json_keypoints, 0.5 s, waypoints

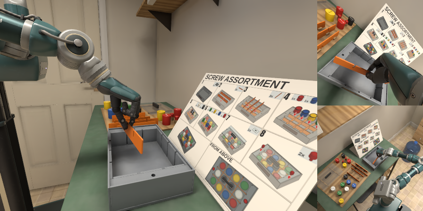R 378 -481 1001, 4 -4 -100, 99 -12 4, 0, tips 15 41 124, 17 54 126, 6 45 62, -10 42 56, -22 42 51. Base. Camera 284 -881 1162, 42 88 -25, 91 -42 3
{"arm": {"points": [373.9, -475.6, 1121.3, 368.5, -479.6, 1001.0, 388.3, -481.9, 1001.9], "thumb": [15.1, 41.3, 124.4], "index": [17.1, 54.2, 125.5], "middle": [6.2, 45.0, 62.3], "ring": [-10.3, 42.3, 56.1], "little": [-22.0, 41.6, 51.0]}, "base": [0.0, 0.0, 0.000]}

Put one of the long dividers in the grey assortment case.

{"arm": {"points": [369.4, -489.7, 1114.4, 364.2, -494.0, 994.2, 383.8, -497.9, 995.1], "thumb": [17.0, 50.3, 121.4], "index": [18.2, 45.8, 122.4], "middle": [6.2, 45.0, 62.2], "ring": [-10.6, 42.4, 55.8], "little": [-21.6, 41.6, 50.9]}, "base": [-0.2, -0.2, 0.000]}
